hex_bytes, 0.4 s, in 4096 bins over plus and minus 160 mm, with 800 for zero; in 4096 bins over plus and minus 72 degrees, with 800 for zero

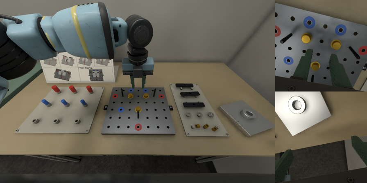R 522 250 108, -1 100 -1, 100 1 0, 110. L 2 287 297, 1 100 -1, 100 -1 0, 33. Base. Head 0 48. Camera 385, 0 74 67, 100 0 0

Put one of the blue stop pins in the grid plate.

80080080080080080000077B3487E380C8067FFB44800800800800800
